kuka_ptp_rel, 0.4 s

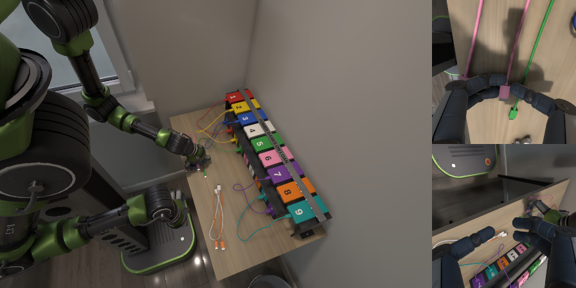R joints -3 -46 135 -8 -79 -78, 230 -157 120, 24 53 -81, -1 84 55, 25, tips 0 -22 129, 12 20 130, -12 20 131. L joints -42 -18 101 -31 -55 -127, 342 51 -1, 0 0 -100, 100 -1 0, 9, tips 0 17 127, 12 -4 130, -12 -14 130. Torso joints 728. Base. Camera 254 -455 910, 20 54 -82, 94 -33 1

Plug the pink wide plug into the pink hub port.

R: PTP_REL {A1 0.01, A2 -0.07, A3 0.02, A4 0.00, A5 0.07, A6 0.00}
R: GRIP(24.7)
L: PTP_REL {A1 -0.14, A2 -0.27, A3 1.75, A4 0.44, A5 -1.33, A6 -0.77}
L: GRIP(0.0)
